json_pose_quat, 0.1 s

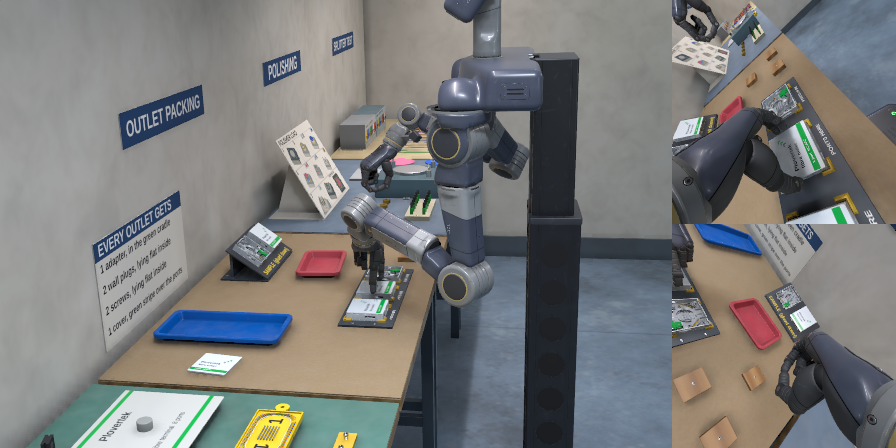R 346 -397 171, 1 0 -100, 87 49 0, 0, tips 17 39 106, 19 51 107, 6 43 69, -10 41 61, -21 40 55. L 299 -35 41, 0 0 -100, -3 100 0, 80, tips 15 2 124, 23 -93 125, 6 -93 125, -10 -40 66, -22 -40 59. Base. Camera -10 1887 756, 20 -94 -28, -98 -19 -4
{"right": {"position": [0.346, -0.397, 0.171], "rotation": [0.003, 0.507, 0.862, 0.000], "gripper": 0.000, "thumb": [0.017, 0.039, 0.106], "index": [0.019, 0.051, 0.107], "middle": [0.006, 0.043, 0.069], "ring": [-0.010, 0.041, 0.061], "little": [-0.021, 0.040, 0.055]}, "left": {"position": [0.299, -0.035, 0.041], "rotation": [0.000, 0.013, -1.000, -0.001], "gripper": 0.080, "thumb": [0.015, 0.002, 0.124], "index": [0.023, -0.093, 0.125], "middle": [0.006, -0.093, 0.125], "ring": [-0.010, -0.040, 0.066], "little": [-0.022, -0.040, 0.059]}, "base": [0.000, 0.000, 0.000]}

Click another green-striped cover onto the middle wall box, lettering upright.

{"right": {"position": [0.347, -0.397, 0.170], "thumb": [0.017, 0.041, 0.105], "index": [0.019, 0.050, 0.106], "ring": [-0.010, 0.042, 0.061]}, "left": {"position": [0.310, -0.020, 0.062], "rotation": [0.001, 0.070, -0.998, -0.001], "gripper": 0.079, "thumb": [0.015, 0.000, 0.124], "ring": [-0.010, -0.040, 0.065], "little": [-0.021, -0.040, 0.059]}}
